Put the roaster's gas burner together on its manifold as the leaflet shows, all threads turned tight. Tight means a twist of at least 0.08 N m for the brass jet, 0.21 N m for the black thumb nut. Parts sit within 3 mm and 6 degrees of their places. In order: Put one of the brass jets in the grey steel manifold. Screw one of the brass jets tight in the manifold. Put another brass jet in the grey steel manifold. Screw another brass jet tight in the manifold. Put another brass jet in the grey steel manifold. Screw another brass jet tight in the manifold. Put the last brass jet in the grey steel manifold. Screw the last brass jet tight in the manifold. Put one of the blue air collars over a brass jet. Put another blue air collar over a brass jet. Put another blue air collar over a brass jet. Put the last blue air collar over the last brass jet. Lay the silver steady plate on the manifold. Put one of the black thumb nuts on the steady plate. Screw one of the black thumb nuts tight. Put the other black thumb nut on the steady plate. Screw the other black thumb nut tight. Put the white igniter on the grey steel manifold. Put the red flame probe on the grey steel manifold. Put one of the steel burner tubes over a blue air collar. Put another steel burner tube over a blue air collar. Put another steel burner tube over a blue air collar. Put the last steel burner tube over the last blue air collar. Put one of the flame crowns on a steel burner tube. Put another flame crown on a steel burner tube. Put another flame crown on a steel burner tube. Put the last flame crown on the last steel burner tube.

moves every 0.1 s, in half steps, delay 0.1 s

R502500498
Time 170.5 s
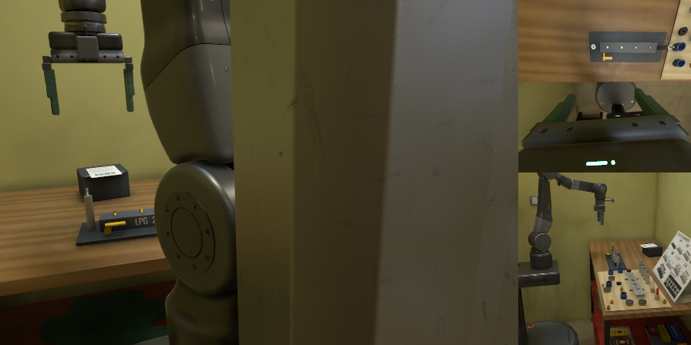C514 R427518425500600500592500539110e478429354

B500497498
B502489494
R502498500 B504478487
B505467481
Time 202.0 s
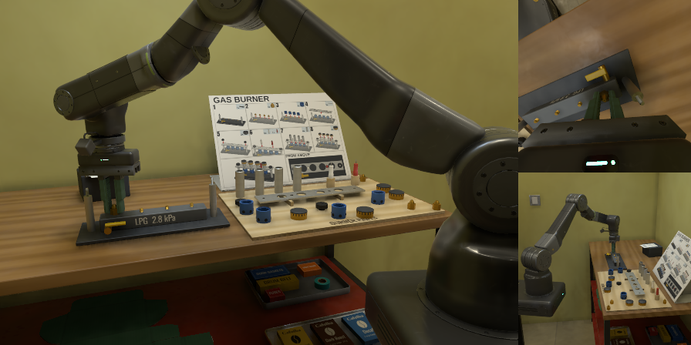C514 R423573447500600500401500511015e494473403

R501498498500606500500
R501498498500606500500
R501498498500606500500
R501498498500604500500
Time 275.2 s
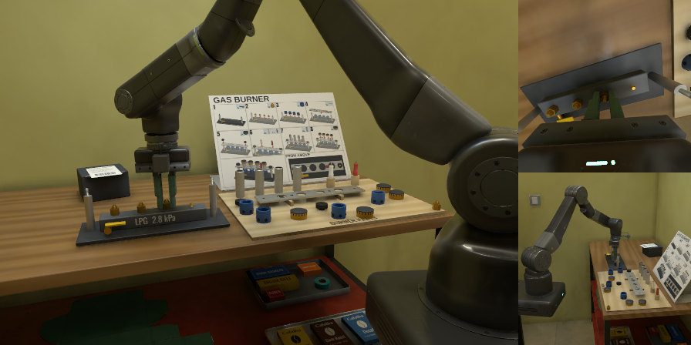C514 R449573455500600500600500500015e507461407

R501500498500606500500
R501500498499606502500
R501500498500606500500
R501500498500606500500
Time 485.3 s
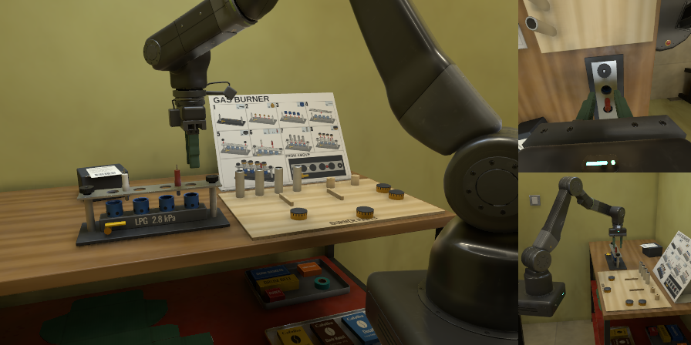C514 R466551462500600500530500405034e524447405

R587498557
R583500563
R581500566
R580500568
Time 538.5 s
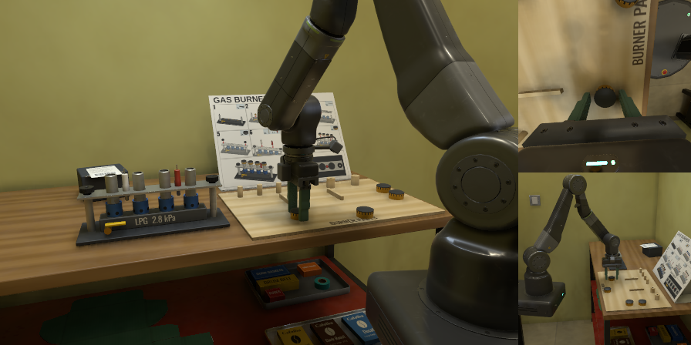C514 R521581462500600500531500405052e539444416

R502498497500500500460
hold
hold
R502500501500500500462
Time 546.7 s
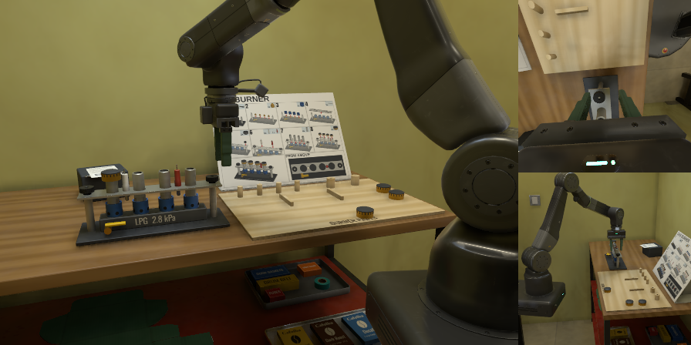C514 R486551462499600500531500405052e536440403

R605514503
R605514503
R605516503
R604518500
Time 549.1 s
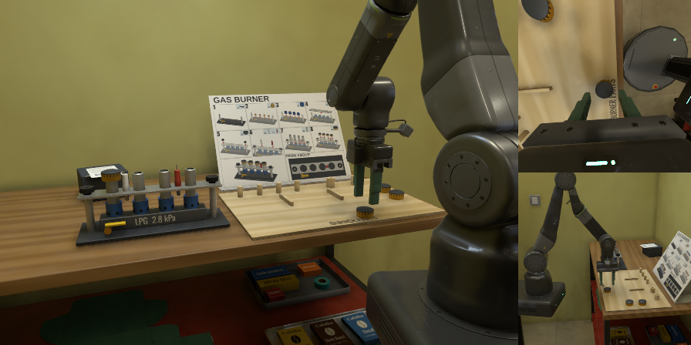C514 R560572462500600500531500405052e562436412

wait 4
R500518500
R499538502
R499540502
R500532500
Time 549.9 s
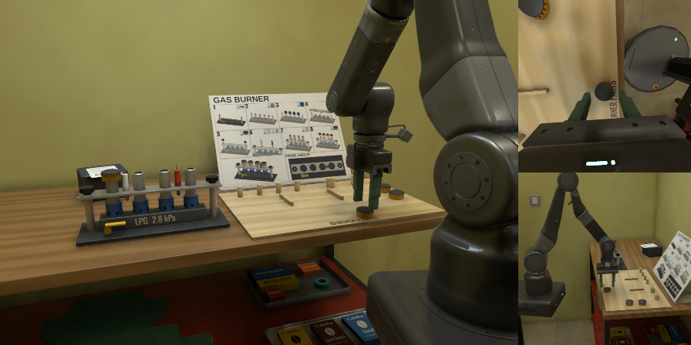C514 R560577463500600500531500405052e560438416

R501518498
hold
hold
R501498498500500500460
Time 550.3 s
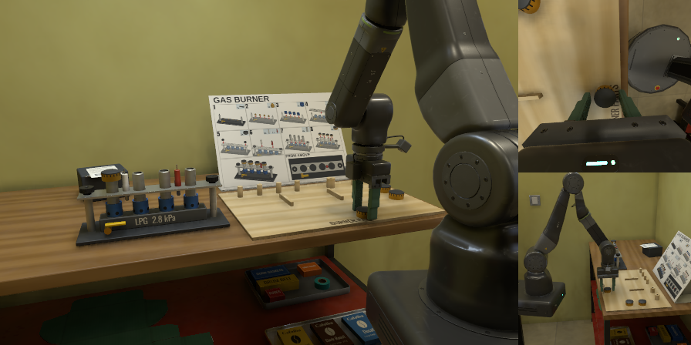C514 R560581463500600500531500405052e558440420

R501498498500500500460
R501500498500500500460
R501500498500500500460
R500500500500500500490
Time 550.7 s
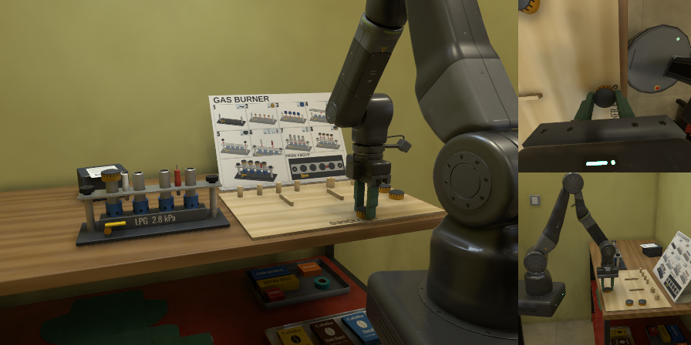C514 R560581463500600500531500405038e559440420

R500500500500500500490
R500500500500500500490
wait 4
R500482500
R498464499
R483456496
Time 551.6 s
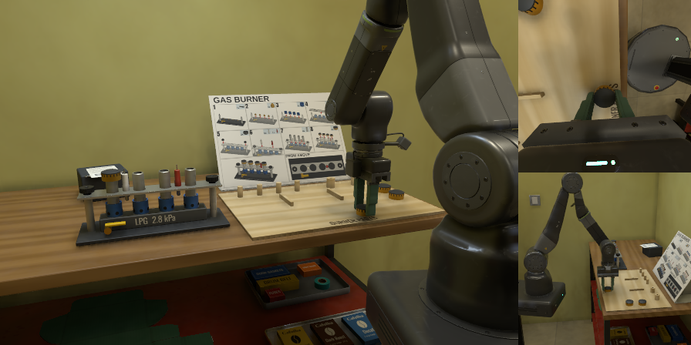C514 R559579463500600500531500405038e559440419

R464458494
R436460493501500498500
R415460491
R404460491
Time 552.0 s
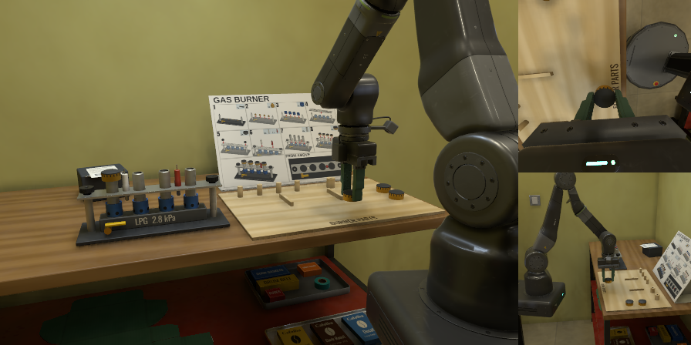C514 R546568462501600500530500405038e557435408

R399462491
R398462489
R398464489
R398464489
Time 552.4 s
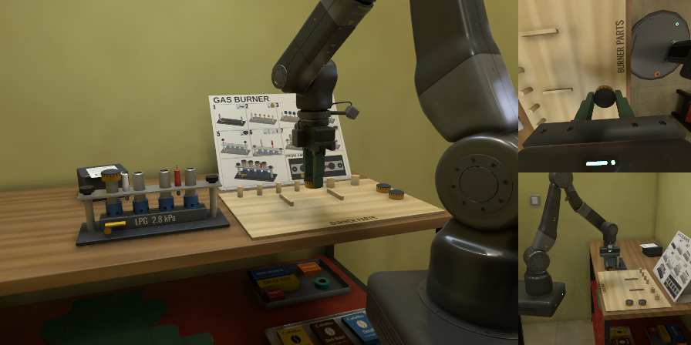C514 R527561460501600500530500405038e553435403

R397462491
R397462491
R399464491
R399464491
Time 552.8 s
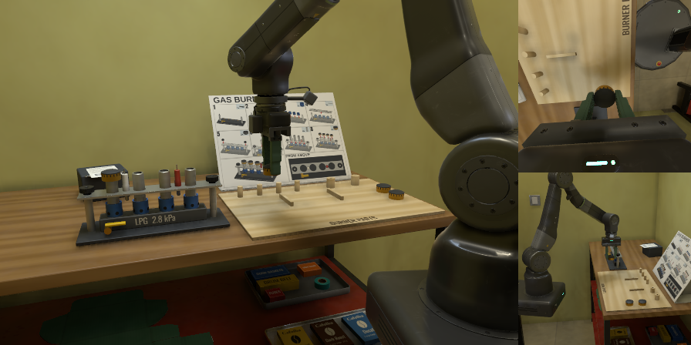C514 R504553458501600500530500405038e546435400

R399462491
R399462491
R399462491
R399462491
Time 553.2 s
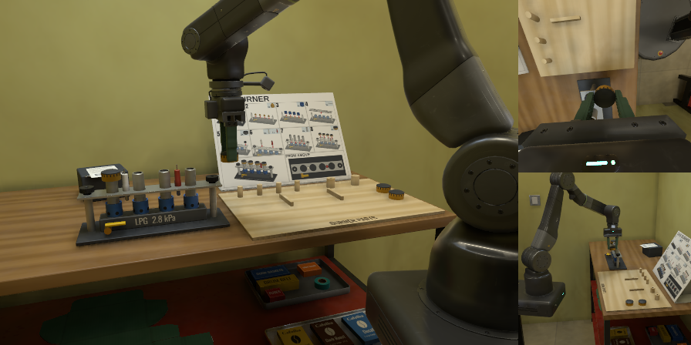C514 R478544456501600500530500405038e535439399

R399462491
R400464489
R402464490
R404470491
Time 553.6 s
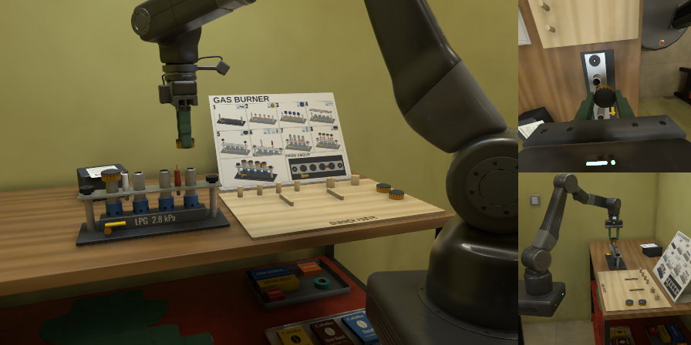C514 R458537454501600500530500405038e526444399

R411480491
R429496493
R449510494
R473520497
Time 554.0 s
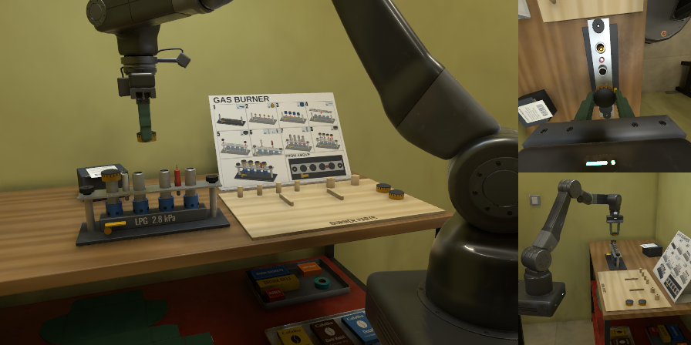C514 R440535452501600500530500405038e514452401

R491522499
R498514499
hold
hold
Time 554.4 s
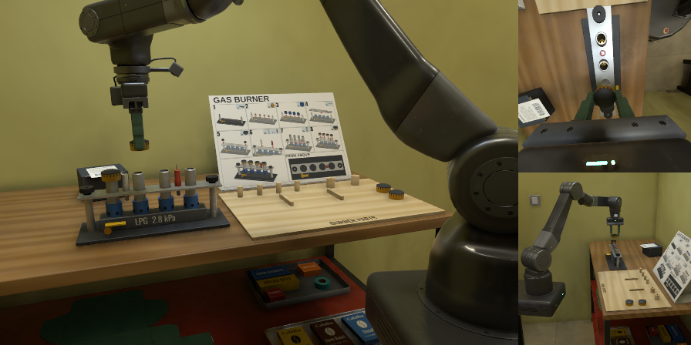C514 R437539452501600500530500405038e511455401

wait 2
R504498498
R506498499
hold
R503496499
hold
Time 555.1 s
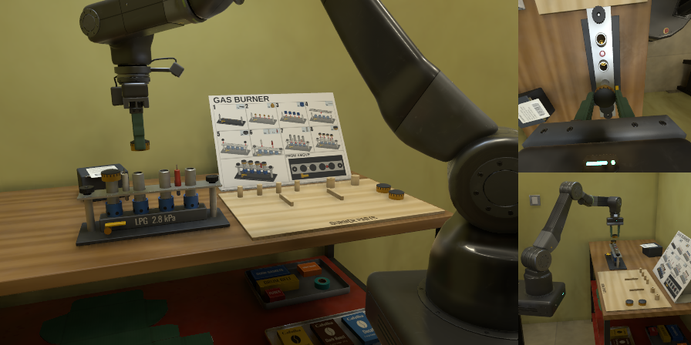C514 R438539452501600500530500405038e511455401

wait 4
R497514498
R493530496
R492538495
R493538496
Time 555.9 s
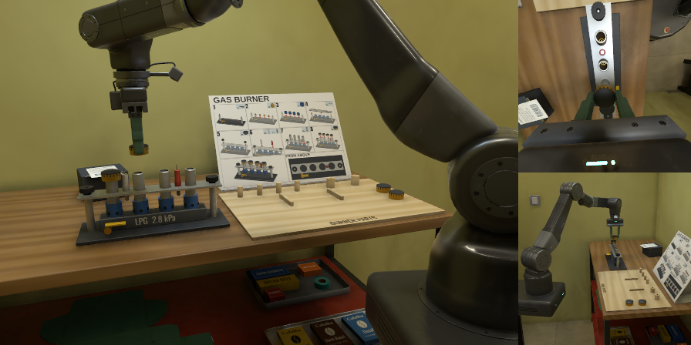C514 R436543452501600500530500405038e509457402

R498536496
R501532498
R503522499
R506514499
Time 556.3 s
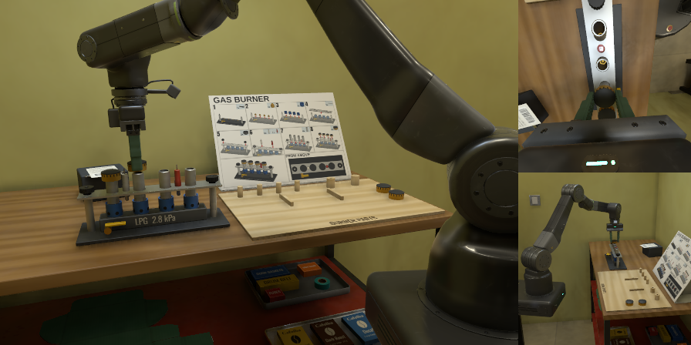C514 R435551451501600500530500405038e507459402

R506510499
R504510498
hold
hold
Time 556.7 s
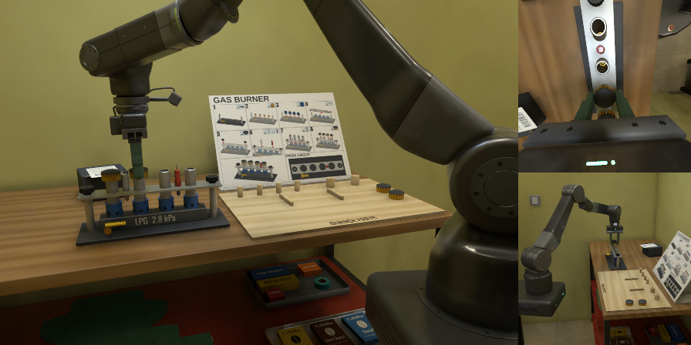C514 R436554451500600500530500405038e506459403

hold
R503500499500500500511
hold
hold
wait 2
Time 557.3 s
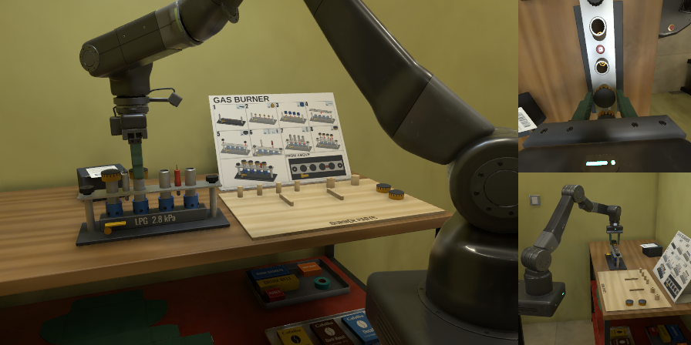C514 R436554451500600500530500405049e506459403

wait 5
R507484500
R517468504
R537464512499496502500
R558472520499494502500
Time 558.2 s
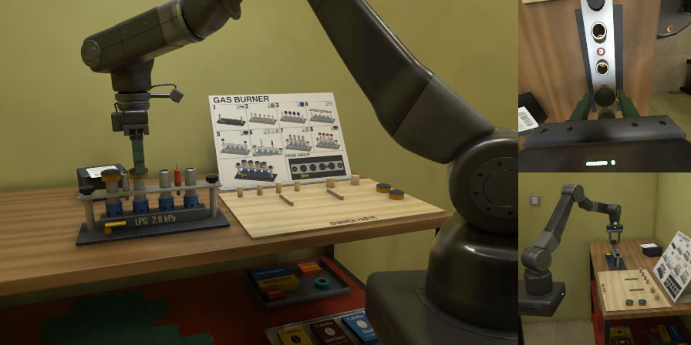C514 R438550452500600500531500405049e510456402

R580482527500492500500
R594490531501492498500
R599496534500492500500
R602498534500490500503
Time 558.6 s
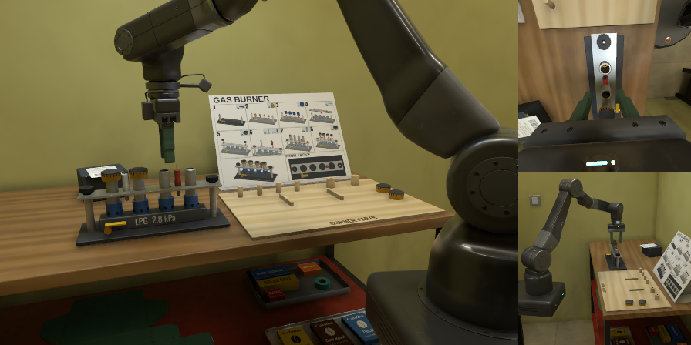C514 R453547458500600500536500407049e519450404

R602498534500490500500
R599498534500490500500
R599500534501490498500
R600500533501490498500
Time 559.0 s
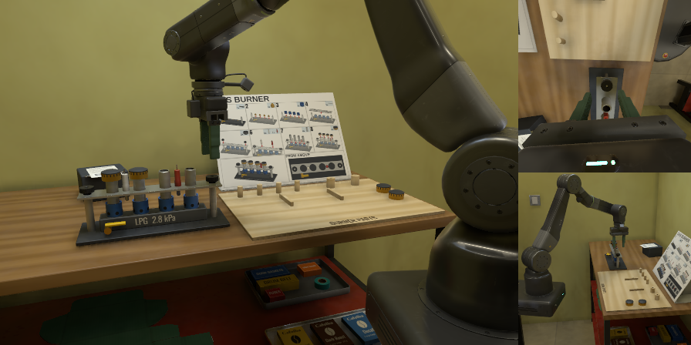C514 R475547465499600500543500410049e531443405

R600498533500492500500
R602498534500492500500
R602500534501490498500
R599500534501490498500
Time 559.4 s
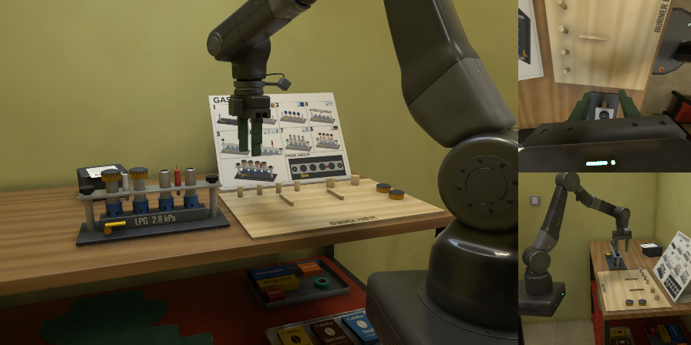C514 R500547474499600500550500413052e543439408

R599500534500490500500
R601502531500490500500
R601504531501490498500
R601504531501490498500
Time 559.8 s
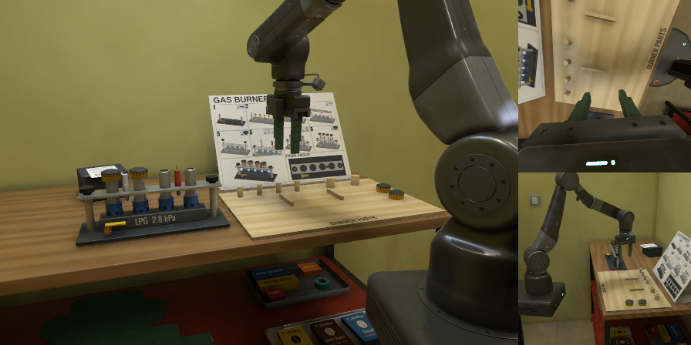C514 R519547481499600500556500417052e550438410

R600506528500492500500
R602508527500492500500
R600512526501490498500
R600516526501490498500
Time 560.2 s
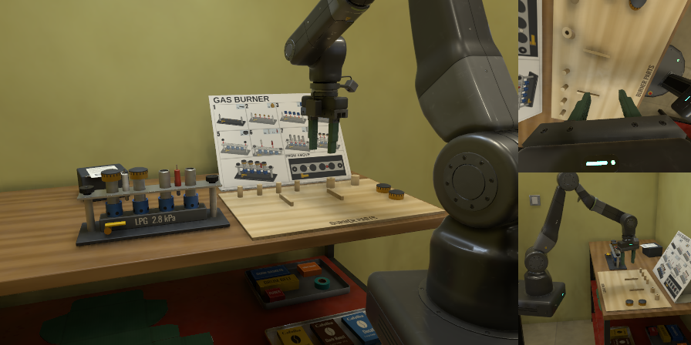C514 R544549488499600500562501422052e560437415

R600520521501490498500
R600524518501490498500
R598532513500490500500
R593538510500492500500
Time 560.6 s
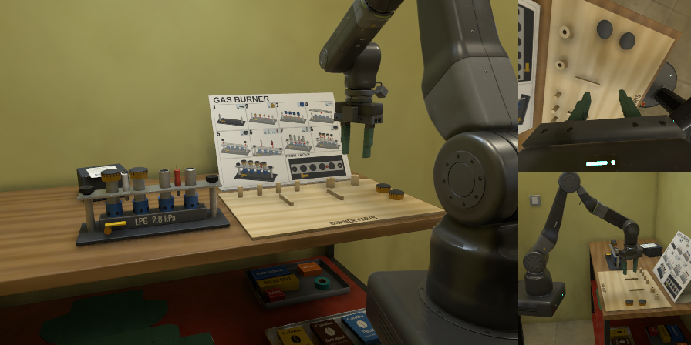C514 R563554493499600500568501426052e565439419

R586542507501492498500
R578544504501492498500
R564548503501494498500
R547550501501496498500
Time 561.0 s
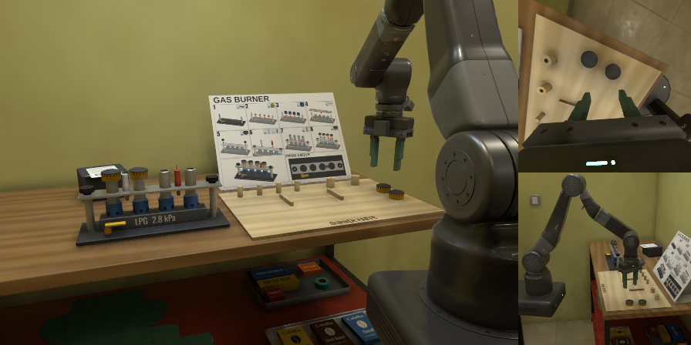C514 R582563495499600500572501431052e572442427

R526542500
R510530499500498500500
R503516499
hold
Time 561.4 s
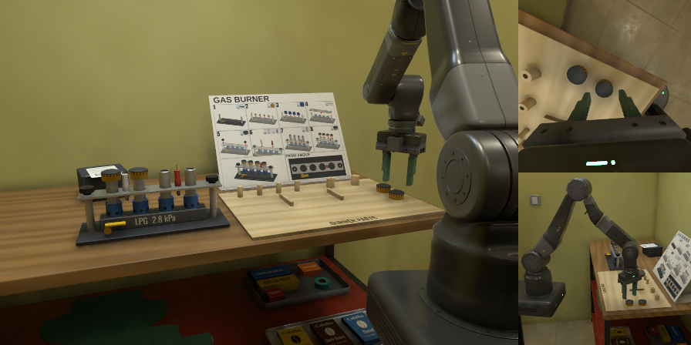C514 R589573495499600500574500433052e575447434

hold
hold
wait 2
R497500498
hold
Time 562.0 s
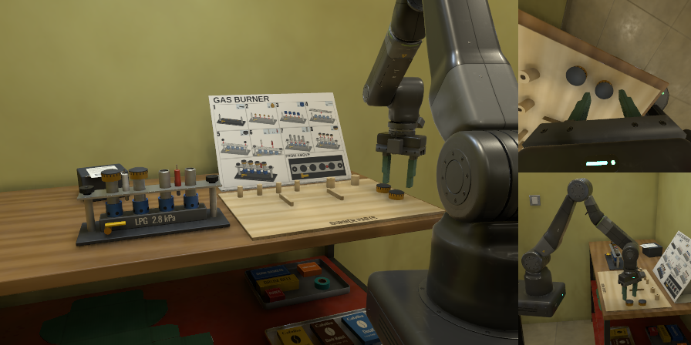C514 R589573496499600500574500433052e575447434

hold
R499498497
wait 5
R500516500
R502534501
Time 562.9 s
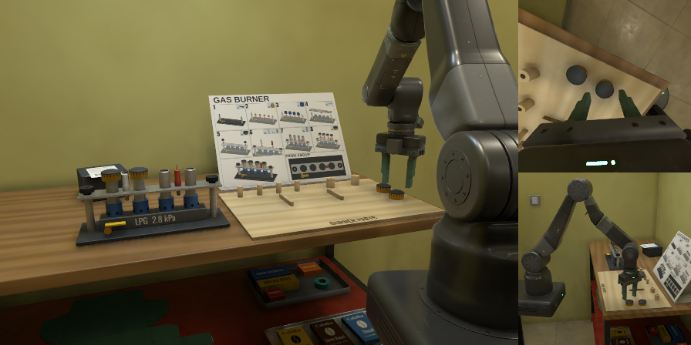C514 R589573496499600500574500433052e575447434

R503538499
R501528498
R499514497501500498500
hold
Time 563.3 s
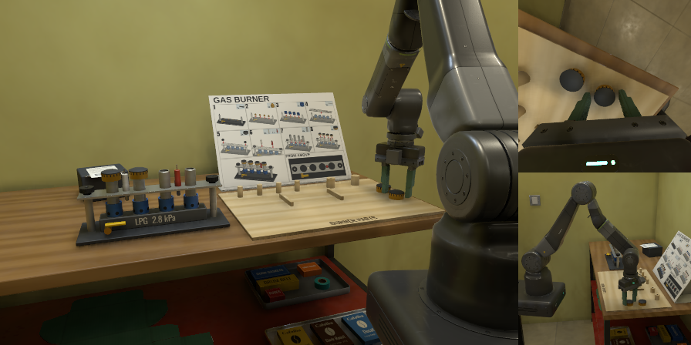C514 R589581496499600500574500433052e575451439

hold
R500498500500500500460
R500498500500500500460
R501498498500500500460
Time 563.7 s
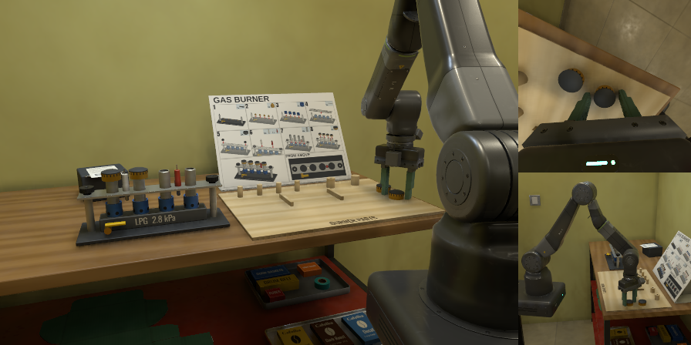C514 R589581496500600500574500433052e575451439

hold
R499500497502500501490
R499500497500500500490
R499500497500500500490
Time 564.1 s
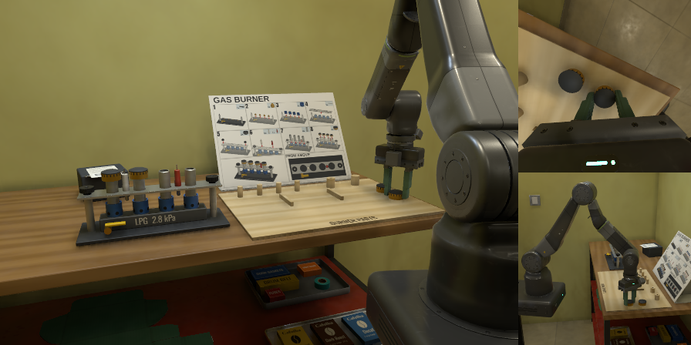C514 R589581496500600500574500433038e575451439

hold
hold
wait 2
R498482499
R497464498
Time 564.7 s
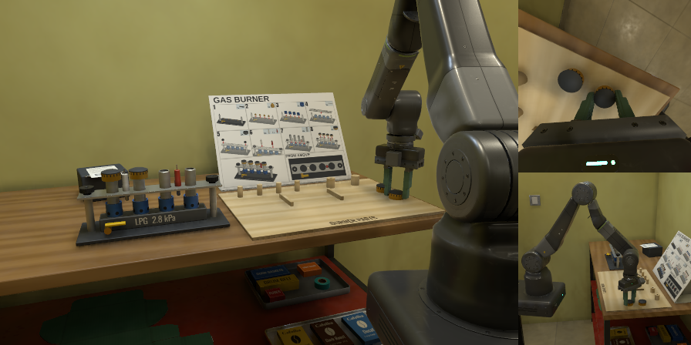C514 R589581496500600500574500433038e575451439

R484456495
R466460490
R442462482
R421462476
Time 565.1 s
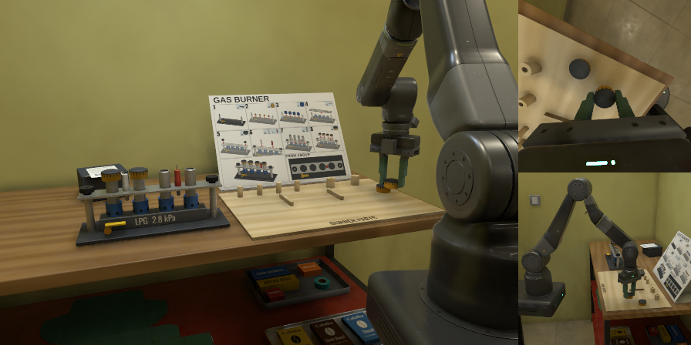C514 R584572494500600500574500433038e573446433

R408462473
R404464472
R401464473
R402464471
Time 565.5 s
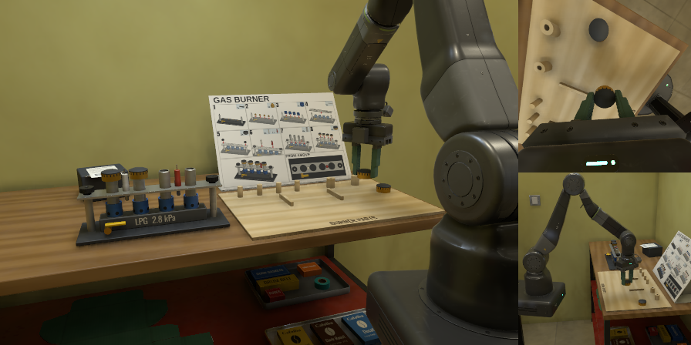C514 R563564489500600500574500433038e565441424

R402464471
R404466472
R404466472
R402464471
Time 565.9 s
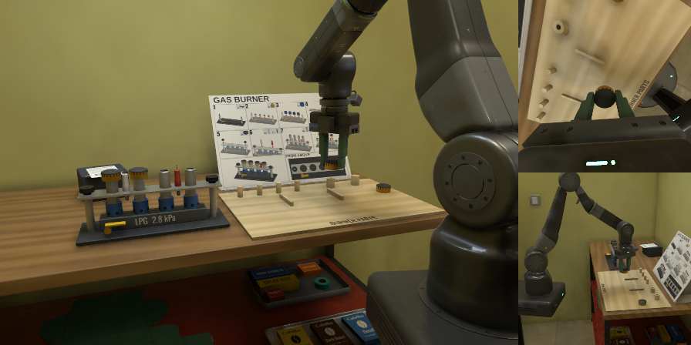C514 R542557483501600500574500433038e557438415

R402464471
R404464472
R403464474
R404466472
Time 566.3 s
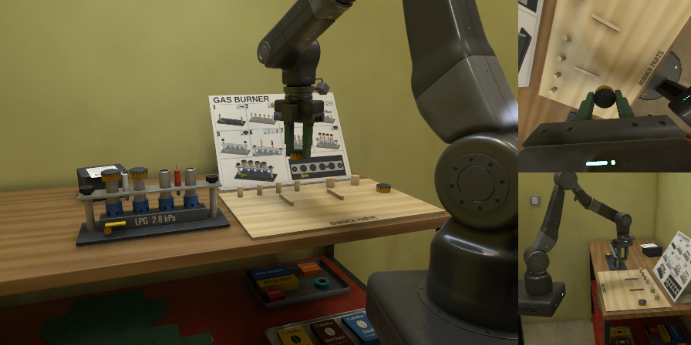C514 R520549477500600500574500433038e551437408

R404466472
R404464472
R404464472
R404466472
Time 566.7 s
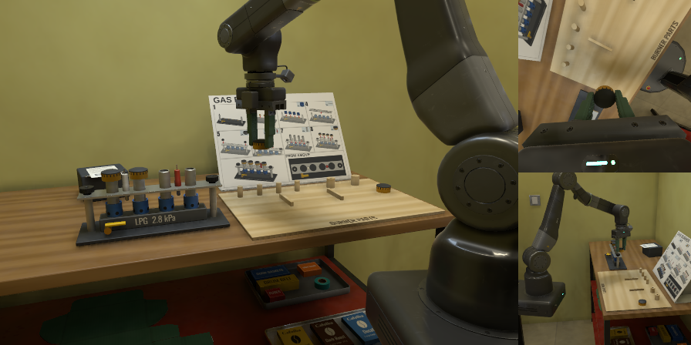C514 R498542471500600500574500433038e544437404

R404466472
R406466473
R410472474
R419482475
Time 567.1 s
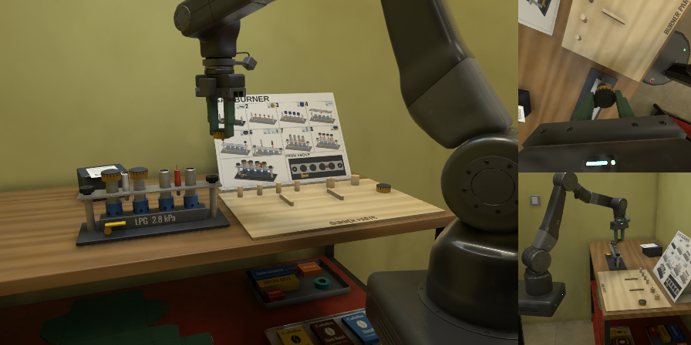C514 R477535465500600500574500433038e536440403

R435498480
R455512485
R475520491
R490522496
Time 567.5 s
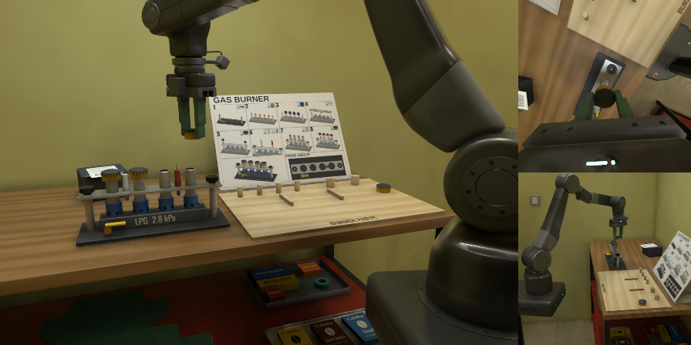C514 R463535461500600500574500433038e528444402

R500514500
R503504499
hold
hold
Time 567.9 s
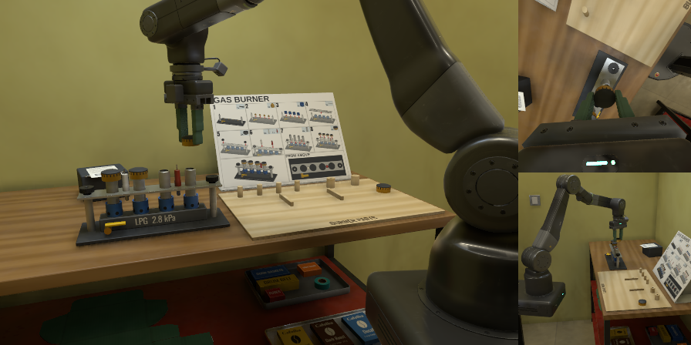C514 R463538461500600500574500433038e526445403

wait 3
R506496499
hold
R503498499
hold
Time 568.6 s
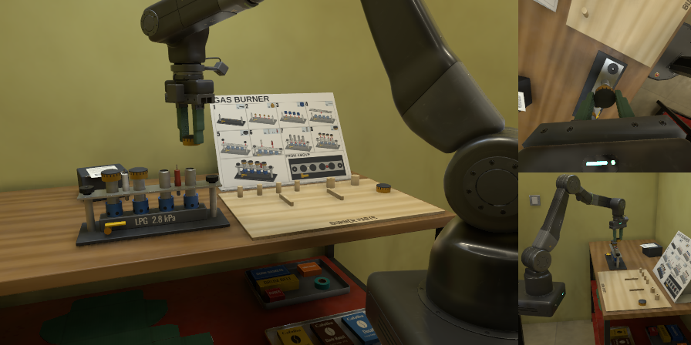C514 R463538461500600500574500433038e526445403

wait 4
R500516493
R496534488
R496546488
R498546492
